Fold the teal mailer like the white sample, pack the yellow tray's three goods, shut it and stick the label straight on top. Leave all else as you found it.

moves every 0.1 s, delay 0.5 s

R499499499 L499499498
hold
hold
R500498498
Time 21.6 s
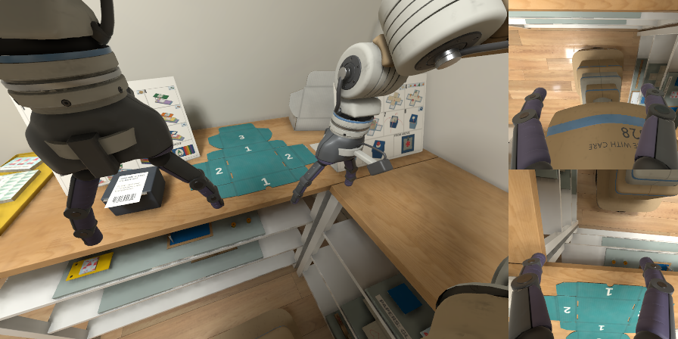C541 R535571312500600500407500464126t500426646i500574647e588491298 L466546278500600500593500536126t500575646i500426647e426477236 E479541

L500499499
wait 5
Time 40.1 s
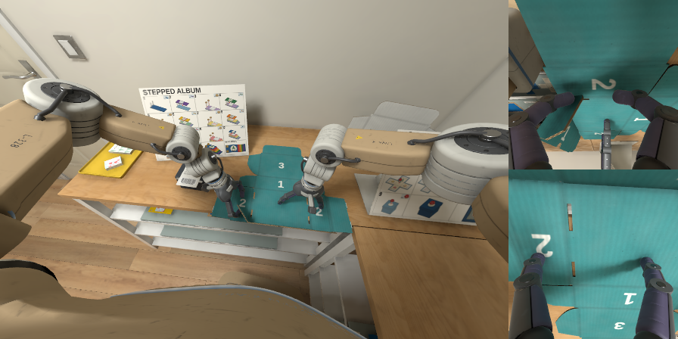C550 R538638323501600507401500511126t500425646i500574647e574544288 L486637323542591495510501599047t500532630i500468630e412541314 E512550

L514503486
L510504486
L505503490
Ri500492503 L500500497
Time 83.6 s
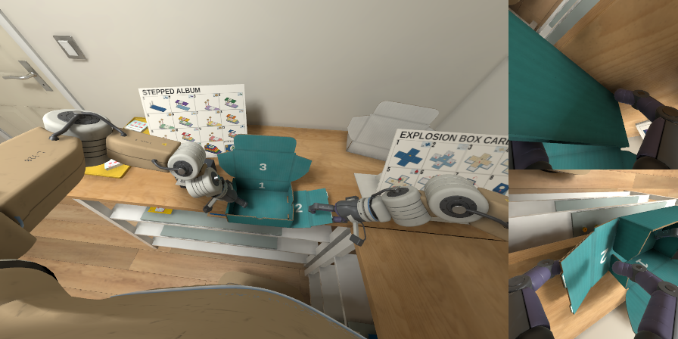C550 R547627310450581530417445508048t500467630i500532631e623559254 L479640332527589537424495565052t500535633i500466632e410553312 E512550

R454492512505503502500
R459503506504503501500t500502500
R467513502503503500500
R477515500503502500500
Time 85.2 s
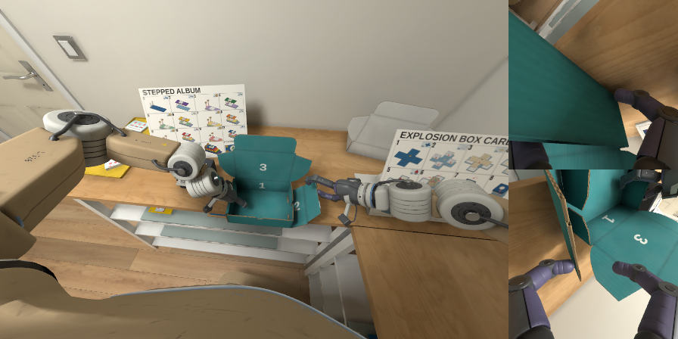C550 R545612323440559554433426506047t500468630i500532631e625561250 L479640332527589537424495565052t500535633i500466632e410553312 E512550

R457503496501501501500
R450491497500501501500
R466490498500501501500
R488495499e497500506
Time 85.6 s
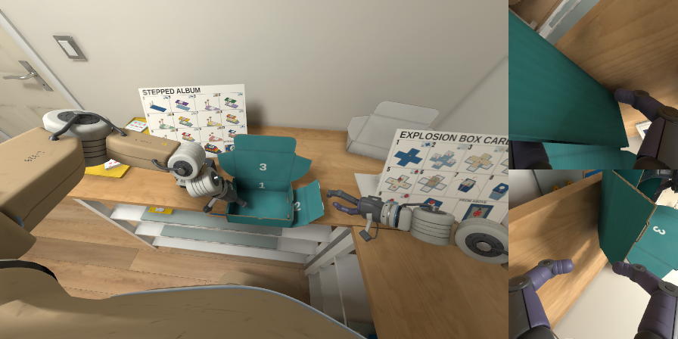C550 R558625319436551558441419505048t500467630i500532631e630564235 L479640332527589537424495565052t500535633i500466632e410553312 E512550

hold
hold
hold
hold
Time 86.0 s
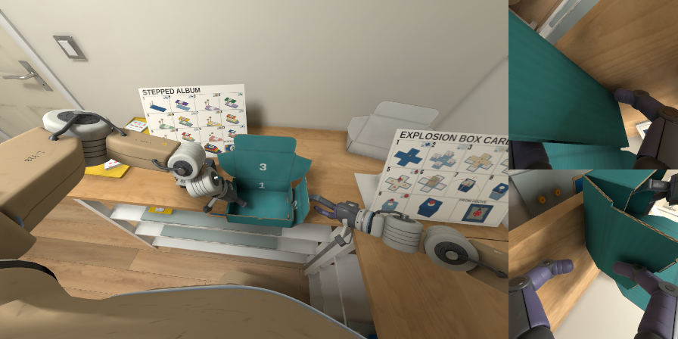C550 R541625317435549559443418505048t500467630i500532631e625572239 L479640332527589537424495565052t500535633i500466632e410553312 E512550

R476496502501501501500
R455494504501501500500i500501500
R457498504500502490500
R472503502499502479500t500500501i500499500
R483508500499501472500t500502500i500497499
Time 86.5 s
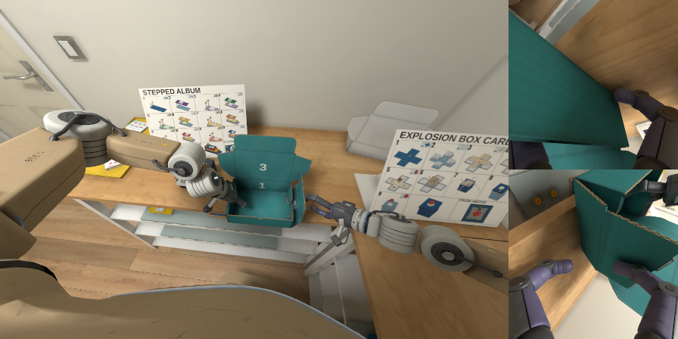C550 R540625317435548559443418505048t500467630i500531631e625572240 L479640332527589537424495565052t500535633i500466632e410553312 E512550

R491512499498501468500t500505500i500493499
R494513498498501467500t500505499e455492549
R496513499499501467500t500503500i500497500e441493548 Li500482507
R499511501500501474500e445499533
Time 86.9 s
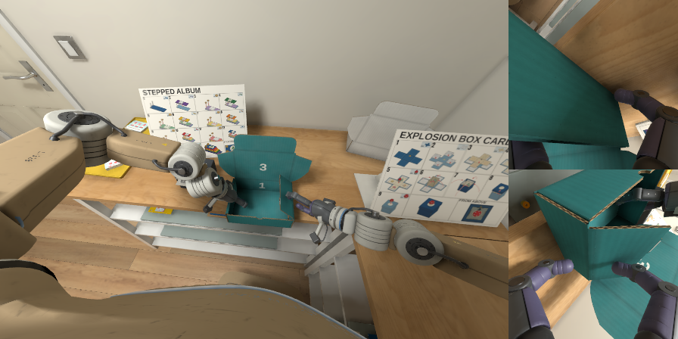C550 R526625319441554561436424506047t500467630i500531630e617577247 L479640332527589537424495565052t500535633i500466633e410553312 E512550

R501509502500501483500t500501500e461503516
R503511500499501488500t500504498i500496500e472505507
R504512499499501489500
R504510499499501490500t500503499
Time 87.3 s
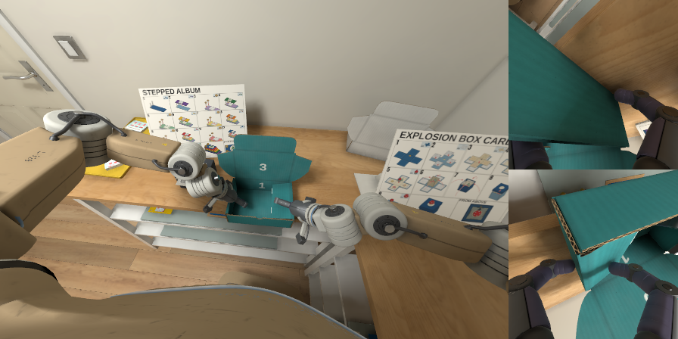C550 R523630318472575560409460508039t500470630i500526629e603575265 L479640332527589537424495565052t500535633i500466632e410553312 E512550

R503507499499501491500t500502500i500496500
R500506498499500493500t500502500i500496500e481490511
R501505498499500493500t500502500i500496500e481471522
R506503500t500504499i500495499e491473517
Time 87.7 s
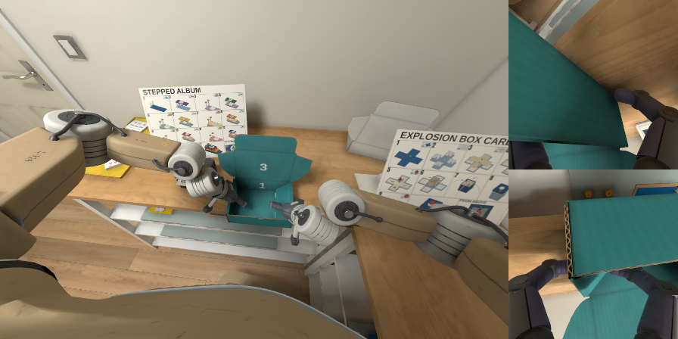C550 R524634319492579561402483508036t500472629i500525629e586576273 L479640332527589537424496565053t500535633i500466633e411553312 E512550

R506500500500501501500t500504499i500494499e507488506
R505499499501500505500t500504499i500493498e517496499 L499500497
R505499499501500506500t500504500i500492498 L500487496
R504498498500500506500t500504500i500492498 L501474494i500487504
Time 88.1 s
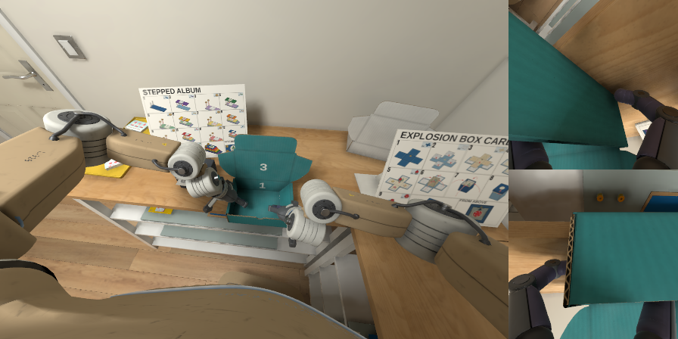C550 R524638318501580560400495508031t500475629i500522629e577576276 L479640332527589537424496565053t500535633i500466633e411553312 E512550

Rt500505499i500492498 L501477495i500504498
Rt500506498i500490496 Li500513495
Ri500490496 Li500514495
R500499499t500507498
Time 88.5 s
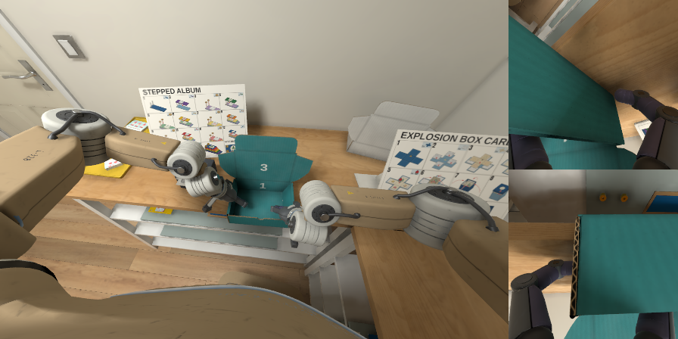C550 R527639318500579561401493509024t500479628i500519628e578569279 L479639332526589537424495565060t500535633i500459637e411553312 E512550

Ri500490496 Lt500500501
Rt500507497i500489495 Li500502499
R501498498500500501500t500509496i500485493 L501491497
R502498498500500502500t500510495i500484491 L501474493t500500499
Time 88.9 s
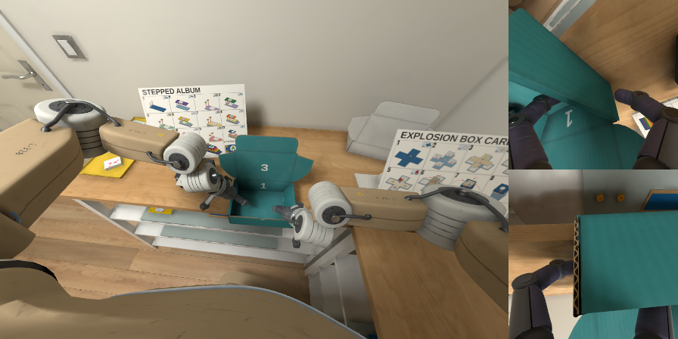C550 R527638318497579561401489509022t500480629i500518630e582568279 L479632330525589538424493565059t500535633i500459636e411548313 E512550

R502498498i500484492 L508462487498502496500
R502498498500500498500t500506497i500489494 L523458482493506489500t500500499
R500498498500500495500 L537462482490510483500
R499498498500500493500 L549472486489512481500
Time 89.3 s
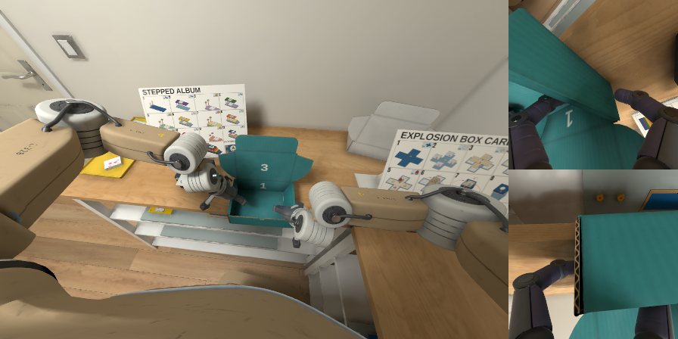C550 R527638318496579561401489509021t500481629i500518630e582568278 L479632330525589538424493565053t500535634i500465634e412548313 E512550

R500498499500501494500t500507497i500488494e482498505 L557482491489512479500e502514499
R500499499500501497500t500509496i500486493 L561491496489512479500e511522500
Rt500511495i500484492 L563497498489512479500e518529500
R501499498t500512493i500482490 L563503498489512479500e527533499
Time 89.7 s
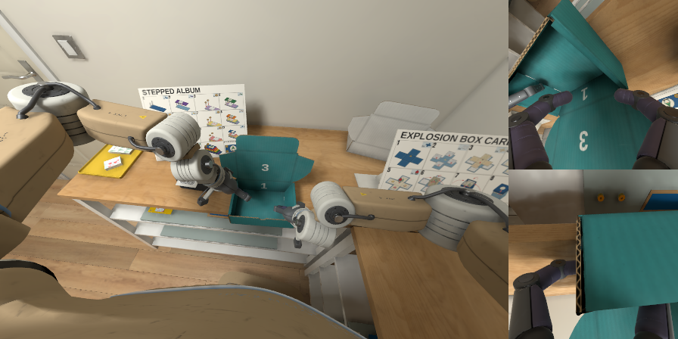C550 R528638318497580560401490509020t500481629i500518630e583568278 L486616325537588531428505570053t500535633i500466633e410541313 E512550

Rt500513492i500480488 L557508497492509482500e533531498
Rt500515491i500478487 L545511497496505490500e534522498
L530510496e527513498
L514505497e513506498
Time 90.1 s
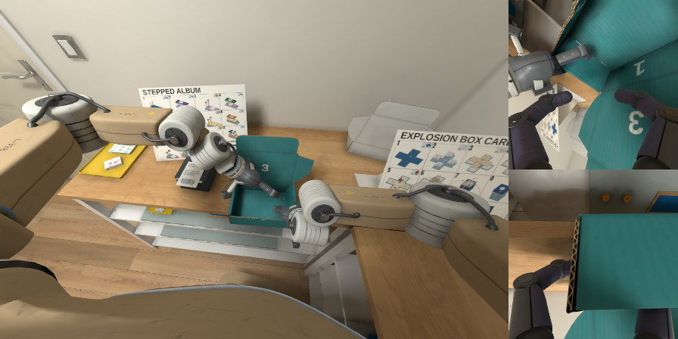C550 R528638318502580560401496509020t500481630i500518630e577568280 L511610321565576508448536577052t500535633i500466633e411546313 E512550

Rt500514492i500480488 Le504502499
hold
Rt500513493i500482490
R500498499t500509496i500487494
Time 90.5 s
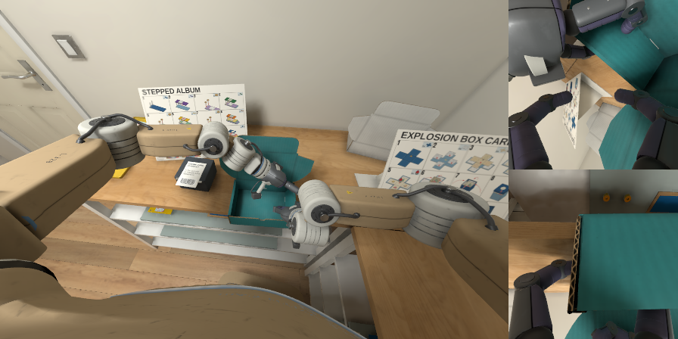C550 R528638317502580560401496509017t500482629i500516629e577568280 L533613320578562492466553578052t500535633i500466633e424556312 E512550

Rt500506498i500490496 L500499499
R501497498t500503499i500494498
hold
Rt500506498i500492497
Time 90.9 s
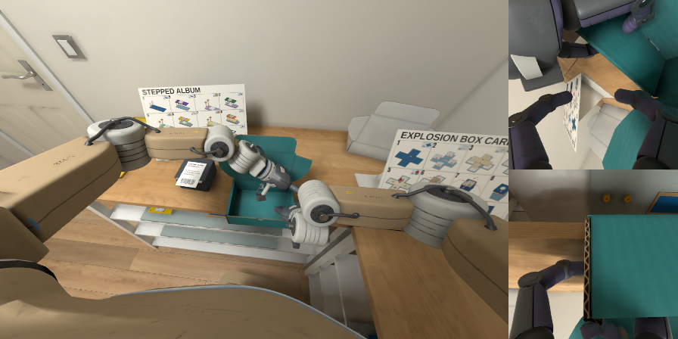C550 R528638317503580560401496509005t500488627i500510627e577568280 L535615320578562493465553578052t500535633i500466633e427558312 E512550

hold
hold
L501502498500501500500
Ri500492496 L502505496500503500500
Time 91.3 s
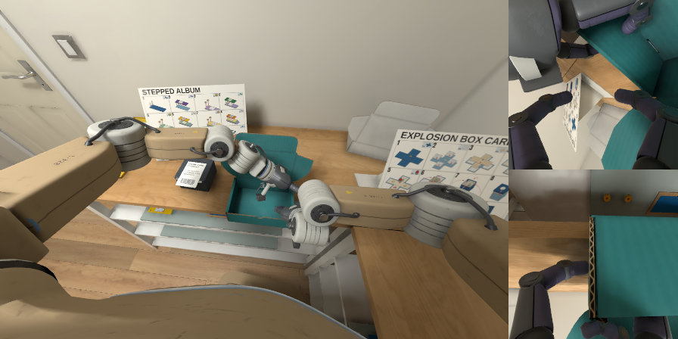C550 R528638317503580560400496509005t500488628i500509629e577568280 L535615320578562493465553578052t500535633i500466633e427558312 E512550

Rt500504498i500493497 L502506497
Ri500494497 L501507498
R500499498t500503499i500495498e501496502 L499509499
Re500493503 L498509499
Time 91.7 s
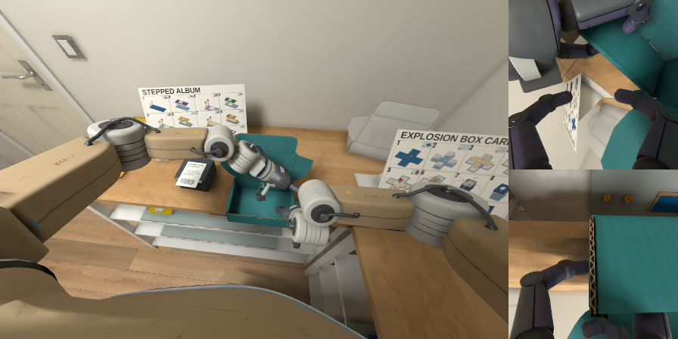C550 R528638317503580560400496509005t500489629i500510630e577568280 L535615320578562493466553578052t500535633i500466633e427558312 E512550

L497510499500500500500
R499498499t500504497i500494496e499494503 L497512499
Rt500505497i500493496e499495503 L496514498t500505502
R500498499 L496515497t500507503
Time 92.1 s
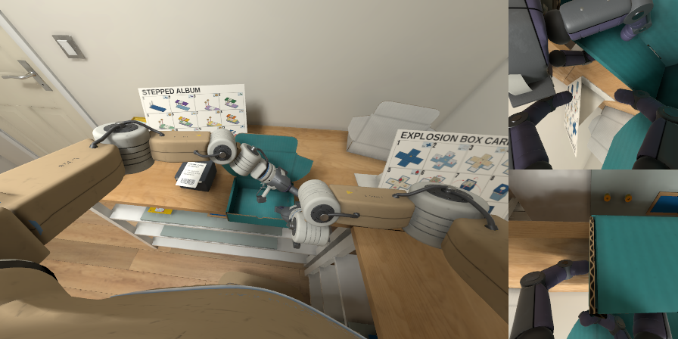C550 R528638317503580560401496509005t500488629i500510630e577568280 L536618319578562491468553579052t500535633i500466633e428560312 E512550

Rt500506496i500492495 L497514496t500510504
Lt500512505
Ri500492495 Lt500514506
R499498499 Lt500515507
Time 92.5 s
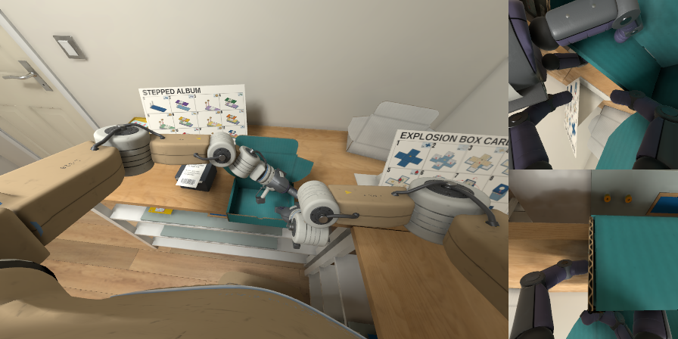C550 R528639318503580561400497509005t500488630i500510631e576566281 L535620320578562492468551580046t500529630i500466633e428561312 E512550

Rt500508495i500490494 L499507496t500517507
Rt500512492i500484489 L498496496t500518507
R499498500t500515490i500481486 L496484497t500518507
R498498504t500514491i500481487 L484475502t500516505
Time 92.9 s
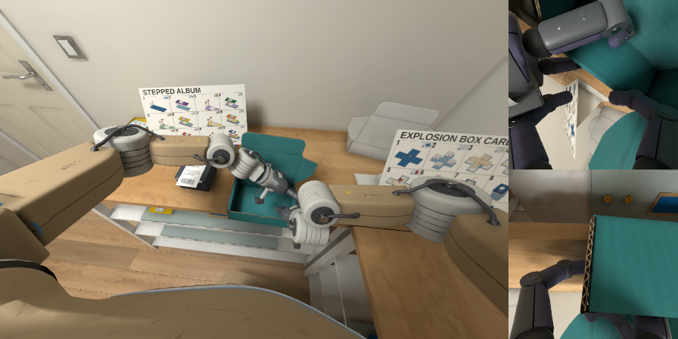C550 R528638318503580560400496509005t500488630i500509630e576566281 L534621320578562493467551580045t500527628i500466633e428561312 E512550

R497498510t500511494i500484490 L468472503497498500500t500506503i500495507
R494498519t500510494i500485491 L457478503492489508500t500504509i500483513e466478502
R493498528t500507496i500490494 L452485502485479516500t500512510i500477512e474473502
R494498529i500489494 L450487502482473520500t500523507i500471507
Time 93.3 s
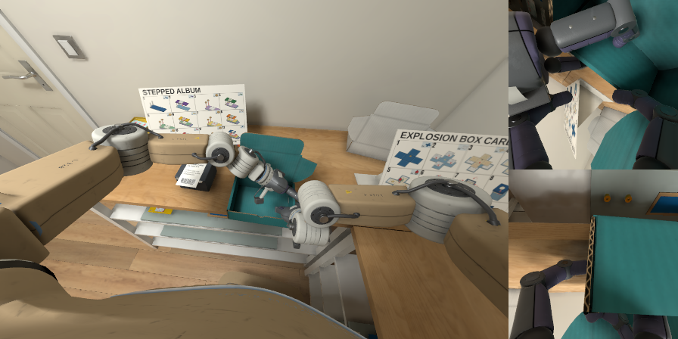C550 R528638318503580560401496509004t500489629i500509630e576566281 L534619319578562492467551579054t500536633i500466633e427561312 E512550

R495498524t500509495i500486492 L450489505483473520500t500520503
R497498515t500508495i500487492 L449494511491478516500t500512501i500483499
R499498507t500505497i500492495 L448498519499483513500i500492499
Rt500502499i500497499 L447500523503485512500t500504499i500497499
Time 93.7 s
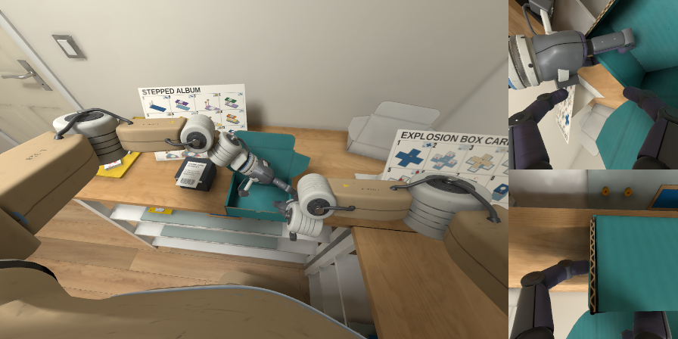C550 R526638324503580560401497509004t500489629i500510630e575564282 L519610321573568495454555570078t500549642i500454643e416554312 E512550

R500497499t500499500i500501500 L447500523504486512500t500503499
Rt500497500i500503500 L449500523504487511500e483487493
R501497499t500495500i500505499 L450500523504486511500e484486493
R501496499t500485501i500515499 L449500524505486511500
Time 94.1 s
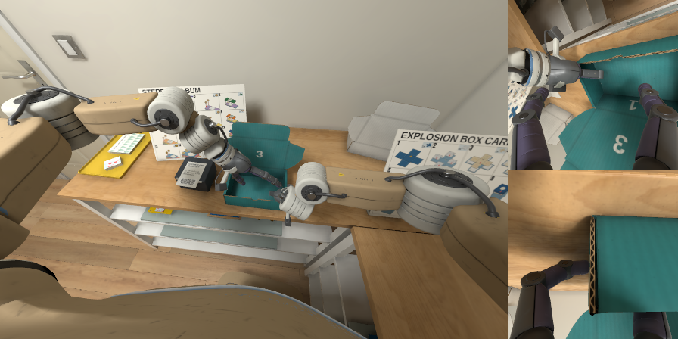C550 R524638334503580560400497509004t500489629i500510631e573561283 L496607325555583505421550537126t500572647i500427647e406543312 E512550

R501493498499500500500t500494500i500506500 L448500524505486511500
R501483498496502502500t500488500i500514500 L448500524504486511500
R501473498493503506500t500488505i500517510e506483504 L449500523504486511500
R503465497489501513500t500484511 L449500524505486511500e496489497
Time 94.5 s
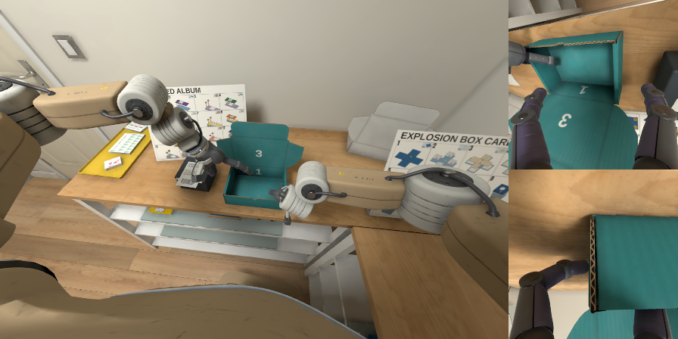C550 R524638334503580560400496509009t500486630i500512631e573561283 L473608336538590519408534521126t500575646i500426646e396538308 E512550

R505462495486499518500t500491509i500507502 L452500522505486511500e498489498
R508466491485497517500t500489509i500513508 L461499518505486511500e506489503
R512474489485496513500t500483506i500523508 L470499514504487511500e513488507
R518488490486497507500t500474504i500533507e519483497 L484499507503492507500e511492507
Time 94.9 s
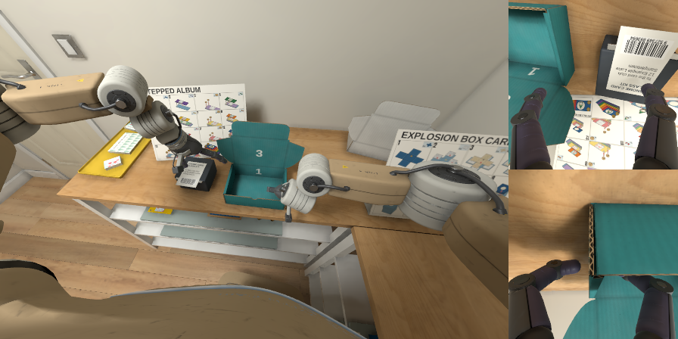C550 R524633334502582557401494511034t500474630i500525631e573559284 L449609347518593531402519502126t500575646i500426646e390535304 E512550

R522499493486498502500t500475502i500525502e510481499 L495498501
R524503495486499499500t500484501i500516500e504483500
R523503495487500499500e499489502
R516502497492500499500t500496500
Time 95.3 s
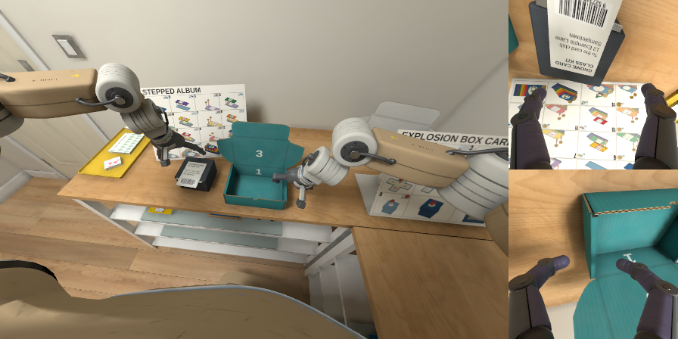C550 R526619331481590539404475512068t500457643i500542642e586551284 L429609357496592538402503482126t500575646i500426646e388530303 E512550

R506500498t500496499
R501499498499500500500
hold
hold
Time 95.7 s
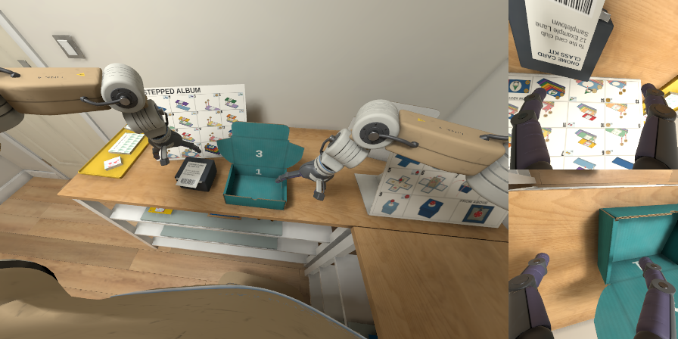C550 R535619328478596520404475516126t500430647i500574647e592544283 L426609358491591540403500477126t500575646i500426646e390528304 E512550

hold
hold
R501499498
R502500498 L502498498
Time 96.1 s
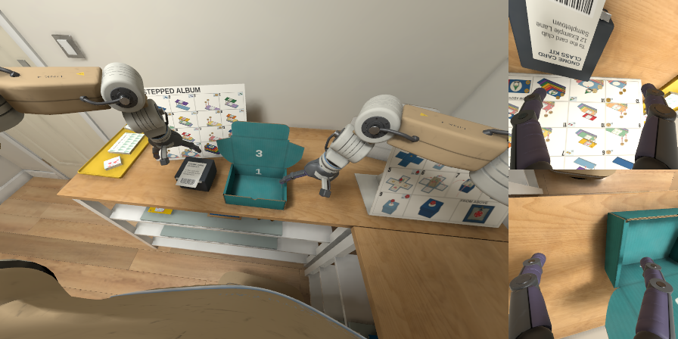C550 R537619328478597515404476517126t500426646i500574647e592542283 L426609358491591540403500478126t500575646i500426646e390528304 E512550

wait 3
Lt500501500i500498500
Lt500509495i500491496
Lt500518488i500481490
Lt500523483i500476485
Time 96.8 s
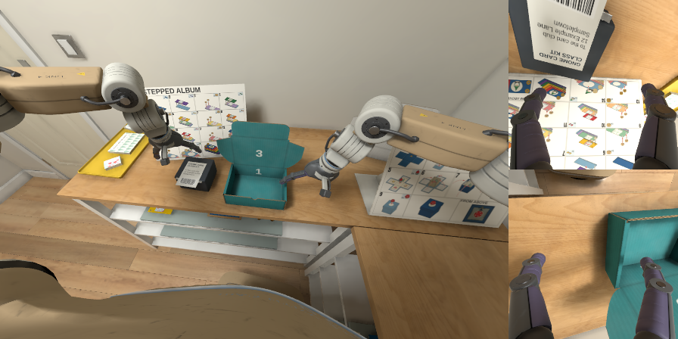C550 R537619328478597514404476517126t500425646i500574647e592542283 L426609358491591540403500478126t500575646i500426646e390528304 E512550

Lt500519485i500480486
Lt500510491
hold
hold
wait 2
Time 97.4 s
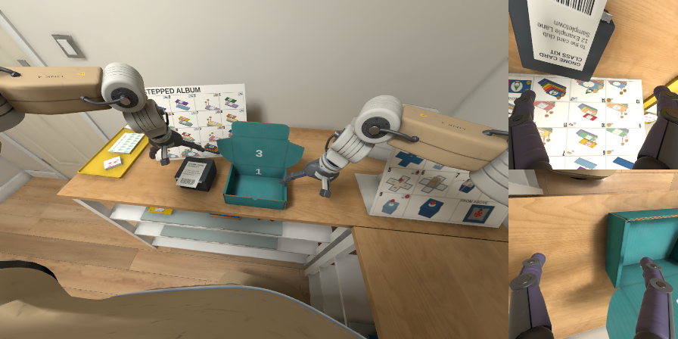C550 R537619328478597515404476517126t500425646i500574647e592542283 L426609358491591540403500478126t500592635i500409638e390528304 E512550

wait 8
B500501499
B499505498
B497510495
B495516492
B494521490
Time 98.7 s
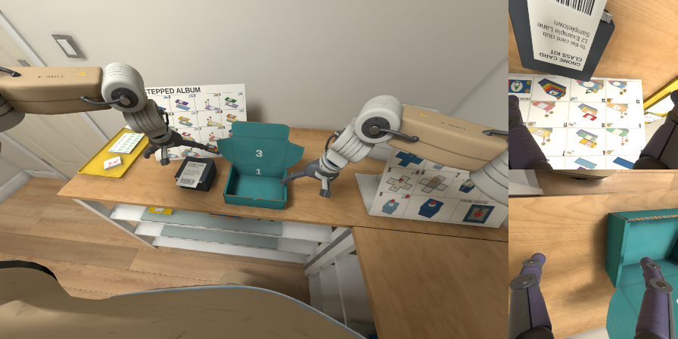C550 R537619328478597515404476517126t500425646i500574647e592542283 L426609358491591540403500478126t500602626i500398629e390528304 E512550

B492526488
L499499499 B491530486
B490535483
B489539481
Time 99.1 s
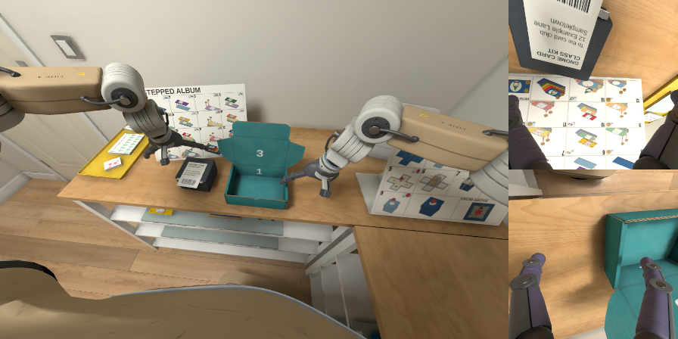C550 R537619327478597514404476517126t500425646i500574647e592542283 L426609358491591540403500478126t500602626i500398629e390528303 E512550

B487544479
B486548477
B486551476
B486554474
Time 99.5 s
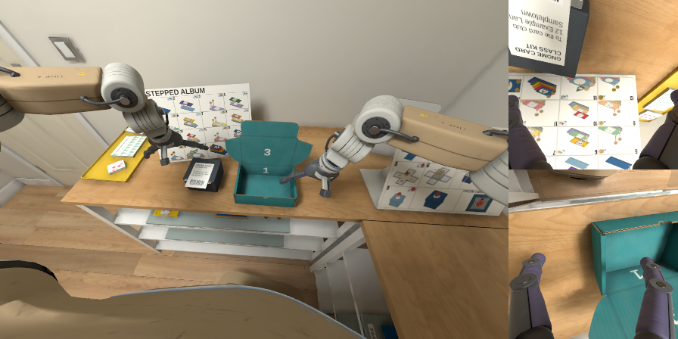C550 R537619328478597515404476517126t500425646i500574647e593542284 L426609358491591540403500478126t500602626i500398629e391528303 E512550

R500499499 B485557473
B484558472
B483560471
B483561471
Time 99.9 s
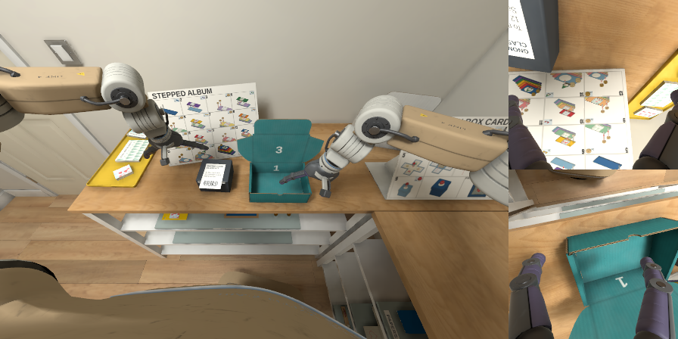C550 R537619328478597515404476517126t500425646i500574647e594542284 L426609358491591540403500478126t500602626i500398629e392528303 E512550

B483563470
B482565469
B482564469
B483562470
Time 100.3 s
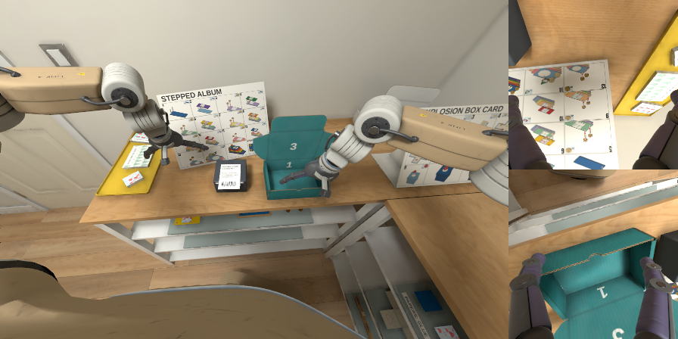C550 R537619328478597515404476517126t500425646i500574647e594542284 L426609358491591540403500478126t500602626i500398629e392528303 E512550

B483563470
B484560471
B484558473
B484557473
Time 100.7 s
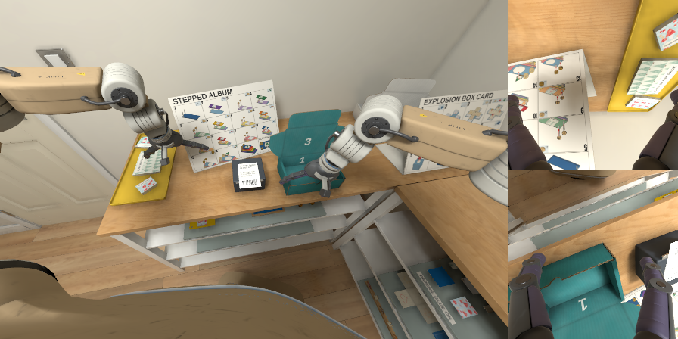C550 R537619328478597515404476517126t500425646i500574647e595542284 L426609358491591540403500478126t500602626i500398629e393528303 E512550

B485554474
B486550476
B487546478
B488544479
